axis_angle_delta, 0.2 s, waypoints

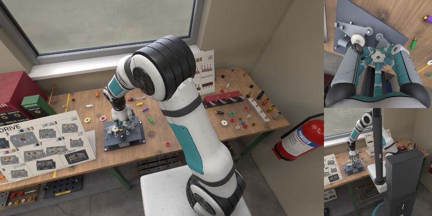R 494 265 976, 0 0 -100, -44 -90 0, 32, tips 0 -23 146, 22 -7 147, 14 20 146, -14 20 146, -22 -7 147. Base. Camera 15 172 1701, 59 -14 -80, -23 -97 0

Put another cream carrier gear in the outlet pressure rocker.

position: 0.1 0.1 -0.2; rotation: 0.49 -0.87 0.02 0.5; gripper: 1.7; thumb: 0.0 1.1 -0.5; index: -1.9 0.4 -0.9; middle: -1.1 -1.3 -0.9; ring: 1.1 -1.3 -0.8; little: 1.8 0.5 -0.9
base: 0.0 0.0 0.0
